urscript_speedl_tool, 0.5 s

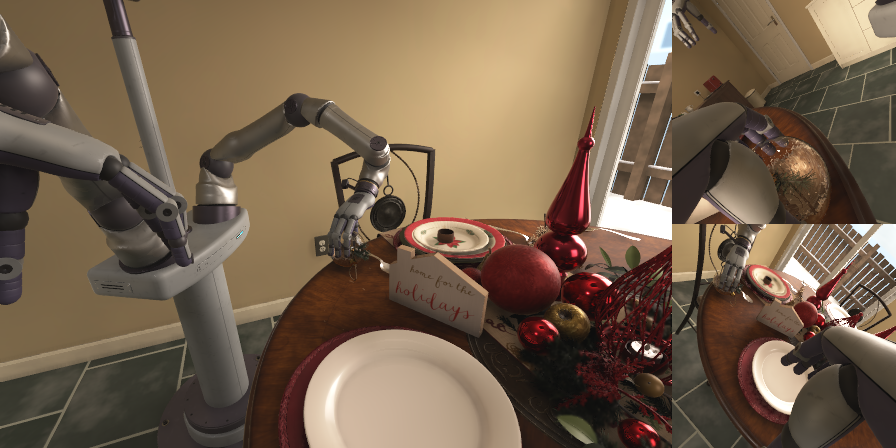R -219 131 249, 0 100 -1, 83 1 55, 106, tips 16 -12 136, 28 115 137, 6 116 138, -18 116 134. L 3 388 756, -12 97 -21, 51 24 83, 95, tips 16 5 137, 28 -106 138, 5 -107 138, -16 -101 134. Camera 439, -2 39 92, 100 6 0

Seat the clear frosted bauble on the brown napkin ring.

speedl(in_tool([0.000, 0.000, 0.000, 0.00, 0.00, 0.00]), a=5) # right
rq_move(0) # right
set_thumb([0.000, 0.000, 0.000]) # right
set_index([0.000, 0.000, 0.000]) # right
set_middle([0.000, 0.000, 0.000]) # right
set_ring([0.000, 0.000, 0.000]) # right
speedl(in_tool([-0.020, 0.004, -0.063, 0.00, -0.04, -0.17]), a=5) # left
rq_move(61) # left
set_thumb([0.000, 0.000, 0.000]) # left
set_index([0.000, 0.000, 0.000]) # left
set_middle([0.000, 0.000, 0.000]) # left
set_ring([0.000, 0.000, 0.000]) # left
